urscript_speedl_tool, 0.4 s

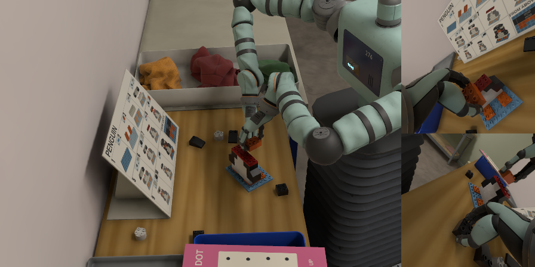R 107 1068 1224, 0 100 0, -13 0 -99, 26, tips 13 18 104, 19 57 105, 5 57 105. L 92 954 1067, 0 100 0, 84 0 55, 42, tips 13 -11 105, 20 -66 105, 5 -66 105. Base. Camera 1083, -4 65 76, 100 7 0

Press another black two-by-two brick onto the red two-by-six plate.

speedl(in_tool([0.000, 0.000, 0.000, 0.00, 0.00, 0.00]), a=5) # right
rq_move(220) # right
set_thumb([0.000, 0.002, -0.001]) # right
set_index([0.000, -0.003, -0.001]) # right
set_middle([0.000, -0.003, -0.001]) # right
speedl(in_tool([0.002, -0.051, 0.006, 0.00, 0.01, 0.07]), a=5) # left
rq_move(169) # left
set_thumb([-0.003, 0.000, 0.000]) # left
set_index([0.000, 0.000, 0.000]) # left
set_middle([-0.003, 0.001, 0.000]) # left
set_base([0.000, 0.000, 0.000])
